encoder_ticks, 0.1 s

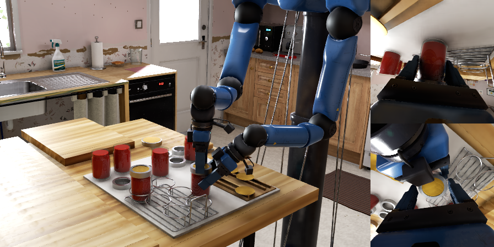R joints -29 39 65 0 -105 78, 582 66 118, 0 0 -100, 75 66 0, 77. L joints -7 2 98 25 -60 -34, 579 70 64, 58 -44 -68, 60 80 0, 66. Torso joints 835. Base. Camera 1476 1027 669, -62 -72 -30, -76 65 1
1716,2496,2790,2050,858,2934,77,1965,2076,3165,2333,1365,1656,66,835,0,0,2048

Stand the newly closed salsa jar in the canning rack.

1715,2498,2795,2050,850,2935,77,1965,2076,3165,2332,1365,1656,51,835,0,0,2048
